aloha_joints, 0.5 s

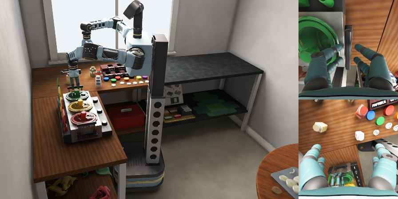R joints 118 68 -110 117 -79 91 46, 418 -281 275, 0 0 -100, -100 0 0, 112, tips 18 -71 128, 19 70 128, -19 71 128, -19 -71 128. L joints 103 6 -122 77 -68 66 -12, 489 7 143, -2 3 -100, 25 -97 -3, 28, tips 19 22 131, 19 -22 131, -19 -22 131, -19 22 131. Torso joints 749. Base. Camera 198 1721 1013, -13 -86 -49, -99 11 6
[1.806, 0.096, -2.128, 1.352, -1.189, 1.156, -0.214, 0.25, 0.019, 0.022, 0.131, 0.019, -0.022, 0.131, -0.019, -0.022, 0.131, -0.019, 0.022, 0.131, 2.059, 1.192, -1.926, 2.034, -1.370, 1.586, 0.810, 1.00, 0.018, -0.071, 0.128, 0.019, 0.070, 0.128, -0.019, 0.071, 0.128, -0.019, -0.071, 0.128, 0.749, 0.000, 0.000, 0.000]

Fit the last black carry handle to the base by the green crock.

[1.952, 0.159, -2.041, 1.449, -1.121, 1.278, -0.192, 0.41, 0.019, 0.031, 0.131, 0.019, -0.031, 0.131, -0.019, -0.031, 0.131, -0.019, 0.031, 0.131, 2.059, 1.192, -1.926, 2.035, -1.370, 1.586, 0.810, 1.00, 0.018, -0.071, 0.128, 0.019, 0.071, 0.128, -0.019, 0.071, 0.128, -0.019, -0.071, 0.128, 0.749, 0.000, 0.000, 0.000]
